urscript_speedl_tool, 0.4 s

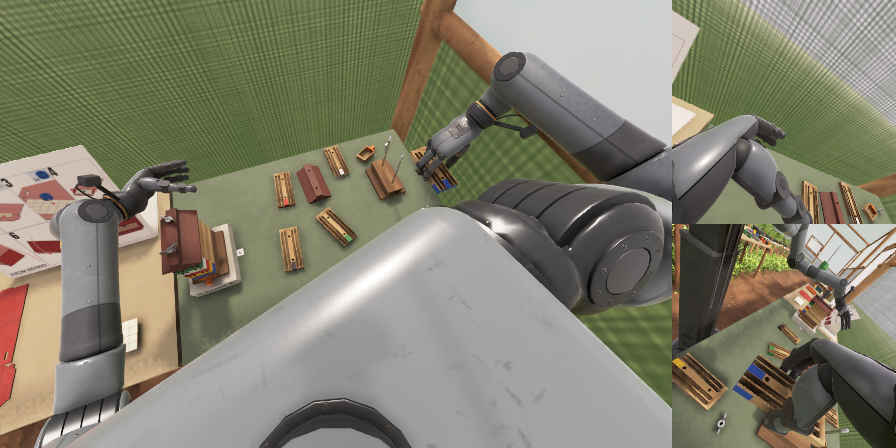R 267 482 382, 0 100 0, -92 0 -39, 53, tips 17 11 124, 27 80 125, 6 80 125, -13 42 57. L -392 481 357, 80 39 45, 56 -25 -79, 96, tips 17 13 122, 29 -106 123, 6 -107 125, -18 -107 121. Base. Camera 693, 0 91 42, 100 0 0

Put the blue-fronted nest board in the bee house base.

speedl(in_tool([-0.163, -0.037, -0.103, 0.00, -0.01, 0.06]), a=5) # right
rq_move(154) # right
set_thumb([0.000, 0.000, 0.000]) # right
set_index([0.000, 0.000, 0.000]) # right
set_middle([0.000, 0.000, 0.000]) # right
set_ring([0.000, 0.000, 0.000]) # right
speedl(in_tool([0.000, 0.000, 0.000, 0.00, 0.00, 0.00]), a=5) # left
rq_move(0) # left
set_thumb([0.000, 0.000, 0.000]) # left
set_index([0.000, 0.000, 0.000]) # left
set_middle([0.000, 0.000, 0.000]) # left
set_ring([0.000, 0.000, 0.000]) # left
set_base([0.000, 0.000, 0.000])
